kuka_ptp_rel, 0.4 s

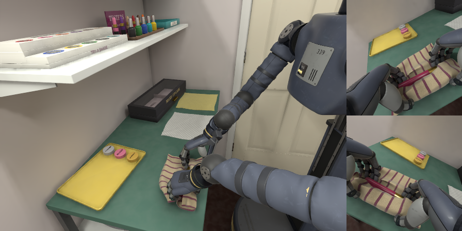R joints 31 2 -60 91 -3 -81 79, 504 90 481, 3 26 -97, 98 -20 -2, 50, tips 15 13 125, 21 77 125, 4 78 126, -13 77 122, -28 75 109. L joints 63 55 -92 98 57 -33 47, 532 202 483, -13 -24 -96, -97 25 6, 49, tips 15 -15 125, 21 -78 126, 4 -80 126, -12 -76 122, -28 -77 109. Torso joints 729. Base. Camera 524 623 1021, 8 -86 -50, -100 -6 -6

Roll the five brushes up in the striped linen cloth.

R: PTP_REL {A1 0.45, A2 -0.18, A3 0.88, A4 -0.35, A5 2.15, A6 -0.45, A7 -1.18}
R: GRIP(26.7)
R: SET_thumb({thumb_x 0.8, thumb_y 8.0, thumb_z -1.1})
R: SET_index({index_x 0.1, index_y -5.5, index_z -0.5})
R: SET_middle({middle_x 0.0, middle_y -4.5, middle_z 0.1})
R: SET_ring({ring_x -0.1, ring_y -1.1, ring_z -0.3})
R: SET_little({little_x -0.1, little_y -2.5, little_z 0.0})
L: PTP_REL {A1 2.23, A2 -1.36, A3 -1.00, A4 -2.22, A5 7.58, A6 -2.80, A7 -5.79}
L: GRIP(22.9)
L: SET_thumb({thumb_x -0.1, thumb_y -6.4, thumb_z -1.1})
L: SET_index({index_x -0.3, index_y 4.9, index_z -1.3})
L: SET_middle({middle_x 0.0, middle_y 4.4, middle_z -1.4})
L: SET_ring({ring_x -0.1, ring_y 4.2, ring_z 0.0})
L: SET_little({little_x -0.1, little_y 4.3, little_z -0.1})
